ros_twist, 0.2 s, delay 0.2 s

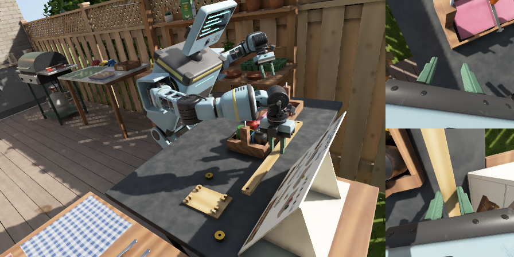R 670 -244 883, 0 0 -100, 100 0 0, 29. L 391 328 972, 35 -24 -91, -57 -82 0, 50. Base. Camera 966 -983 1425, -61 64 -47, 77 62 -17

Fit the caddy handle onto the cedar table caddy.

right_twist: {linear: {x: -0.015, y: 0.082, z: 0.116}, angular: {x: 0.00, y: 0.00, z: 0.00}}
right_gripper: {position: 0.000}
left_twist: {linear: {x: 0.000, y: 0.000, z: 0.000}, angular: {x: 0.00, y: 0.00, z: 0.00}}
left_gripper: {position: 0.050}
cmd_vel: {linear: {x: 0.000, y: 0.000}, angular: {z: 0.00}}
